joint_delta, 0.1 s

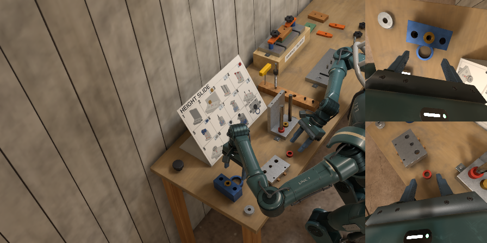R joints 72 22 -97 128 -145 62 56, 324 90 54, 33 59 -73, 87 -48 0, 50. L joints 64 62 -61 104 -109 104 119, 450 359 83, 2 17 -98, 99 -14 0, 82. Torso joints 334. Base. Camera -235 1193 1531, 52 -46 -72, -77 -62 -15

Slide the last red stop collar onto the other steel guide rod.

R492492496482493492496500 L500500500500500500499500 B500500500
